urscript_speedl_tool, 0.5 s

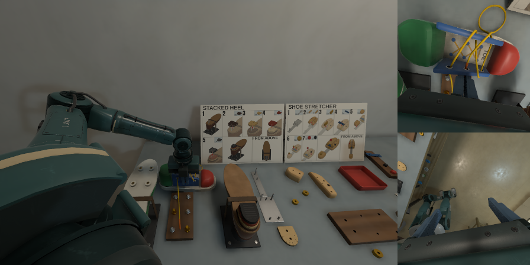R 455 187 -185, 0 100 0, 73 0 -68, 110. L -54 516 408, 0 100 0, 100 0 -1, 4. Base. Head 43 34. Camera 587, 0 56 83, 100 0 0

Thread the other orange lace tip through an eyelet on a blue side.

speedl(in_tool([0.000, 0.000, 0.000, 0.00, 0.00, 0.00]), a=5) # right
rq_move(0) # right
speedl(in_tool([-0.025, 0.000, -0.002, 0.00, 0.00, 0.00]), a=5) # left
rq_move(255) # left
set_base([0.000, 0.000, 0.000])
set_head([0.00, 0.00])
